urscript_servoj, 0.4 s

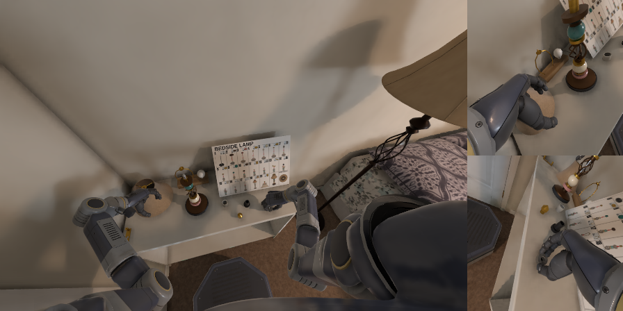R joints 40 9 -6 64 37 -84 -112, 366 -279 16, 0 1 -100, 34 94 0, 21, tips 15 28 124, 24 64 125, 6 64 125, -10 41 60, -21 40 55. L joints 1 13 34 86 30 -86 -56, 453 270 153, -9 -19 -98, -90 43 0, 64, tips 15 -7 125, 24 -87 126, 6 -86 125, -10 -40 66, -21 -39 60. Torso joints 715. Base. Camera 108 -18 832, 62 -15 -77, -23 -97 0
servoj([0.6940, 0.1523, -0.1032, 1.1092, 0.6461, -1.4715, -1.9497]) # right
rq_move(199) # right
set_thumb([0.015, 0.028, 0.124]) # right
set_index([0.024, 0.064, 0.125]) # right
set_middle([0.006, 0.064, 0.125]) # right
set_ring([-0.010, 0.041, 0.060]) # right
set_little([-0.021, 0.040, 0.055]) # right
servoj([0.0096, 0.2282, 0.6004, 1.4946, 0.5275, -1.5038, -0.9690]) # left
rq_move(84) # left
set_thumb([0.015, -0.007, 0.125]) # left
set_index([0.024, -0.087, 0.126]) # left
set_middle([0.006, -0.086, 0.125]) # left
set_ring([-0.010, -0.040, 0.066]) # left
set_little([-0.021, -0.039, 0.060]) # left
set_torso([0.715])
set_base([0.000, 0.000, 0.0000])

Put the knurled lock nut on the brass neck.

servoj([0.7370, 0.1551, -0.1572, 1.0944, 0.6578, -1.4569, -1.9521]) # right
rq_move(238) # right
set_thumb([0.016, 0.038, 0.121]) # right
set_index([0.023, 0.058, 0.123]) # right
set_middle([0.006, 0.060, 0.123]) # right
set_ring([-0.010, 0.042, 0.057]) # right
set_little([-0.021, 0.041, 0.053]) # right
servoj([-0.0203, 0.2293, 0.6392, 1.4851, 0.5217, -1.4973, -0.9834]) # left
set_thumb([0.015, -0.008, 0.125]) # left
set_middle([0.006, -0.087, 0.125]) # left
set_torso([0.737])
set_base([0.000, 0.000, -0.0001])
